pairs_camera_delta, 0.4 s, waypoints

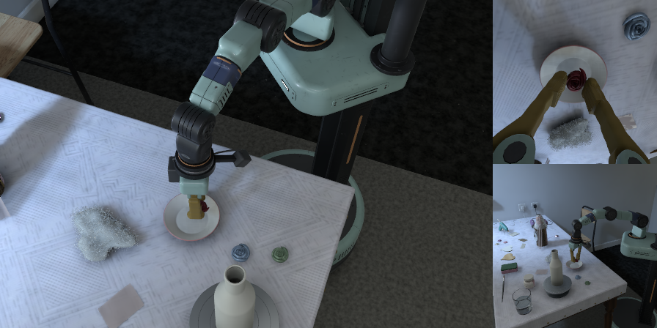R -93 73 1030, -5 61 79, 0 79 -61, 23. Camera 950, 2 -58 -82

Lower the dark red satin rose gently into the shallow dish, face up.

position x=-1 y=+10 z=+3 rotation rx=-1.7 ry=+10.3 rz=+12.5 grip=-4
